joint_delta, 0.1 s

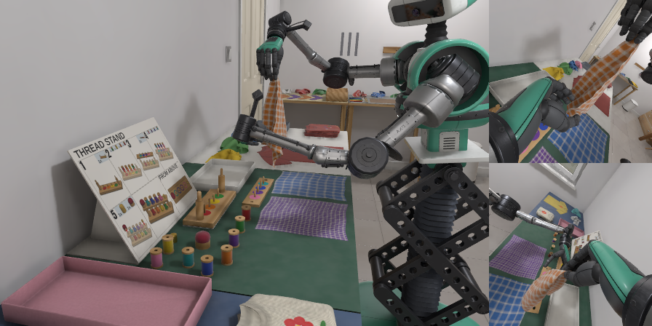R joints 87 19 -46 77 94 -88 -23, 524 18 392, -6 15 -99, 19 97 14, 0, tips 13 39 125, 19 50 125, 4 48 126, -13 47 122, -27 48 110. L joints 45 23 -17 70 100 -87 2, 528 91 213, -57 -73 -38, -79 62 -1, 33, tips 15 -23 124, 21 -71 125, 4 -70 126, -13 -71 122, -28 -73 109. Torso joints 254. Base. Camera 331 1307 496, 21 -93 -30, -97 -22 1

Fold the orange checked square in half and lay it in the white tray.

Rt504520493i501489495m501495497r500500500l500500500 L476497498531494516509501t500500500i500501500m500499499r500500500l500500500 B500500500
